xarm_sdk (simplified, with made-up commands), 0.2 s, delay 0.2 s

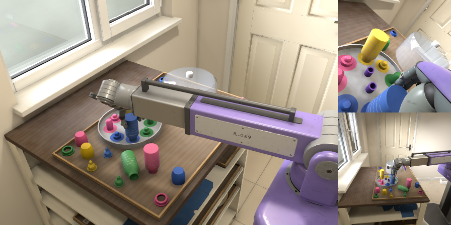R 707 1 112, 4 0 -100, 12 -99 0, 48, tips 15 15 122, 21 78 123, 4 77 124, -12 71 120, -28 72 108. Base. Camera 37 669 856, 47 -64 -61, -82 -57 -3
arm.set_servo_cartesian([707.4, 0.8, 112.1, 179.9, -2.3, 6.7])
arm.set_gripper_position(434)
arm.move_thumb(14.8, 14.8, 122.1)
arm.move_index(20.9, 77.8, 123.2)
arm.move_middle(4.0, 77.0, 123.7)
arm.move_ring(-12.2, 70.5, 119.8)
arm.move_little(-27.5, 72.4, 107.8)
base.move(0.0, 0.0, 0.0)

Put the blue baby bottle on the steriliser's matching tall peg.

arm.set_gripper_position(547)
arm.move_thumb(14.9, 7.8, 122.1)
arm.move_index(20.9, 86.3, 123.2)
arm.move_middle(4.0, 86.2, 123.6)
arm.move_ring(-12.3, 80.1, 119.9)
arm.move_little(-27.6, 82.2, 106.7)
